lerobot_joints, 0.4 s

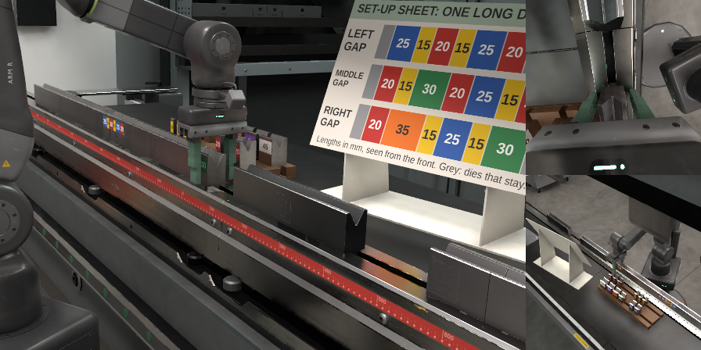R joints 30 12 98 0 70 86, 341 -234 42, 0 0 -100, -90 44 0, 55. Torso joints 349. Base. Camera -598 -863 339, 84 47 -25, 50 -87 3
{"j1.pos": 29.6, "j2.pos": 11.5, "j3.pos": 98.5, "j4.pos": 0.0, "j5.pos": 69.7, "j6.pos": 86.5, "grip.pos": 50, "t1.pos": 349.1, "forward.pos": 0.0, "left.pos": 0.0, "turn_left.pos": 0.0}

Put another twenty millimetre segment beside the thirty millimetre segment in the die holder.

{"j1.pos": 29.4, "j2.pos": 8.8, "j3.pos": 92.9, "j4.pos": 0.0, "j5.pos": 78.0, "j6.pos": 86.6, "grip.pos": 50, "t1.pos": 349.0, "forward.pos": 0.0, "left.pos": 0.0, "turn_left.pos": 0.0}
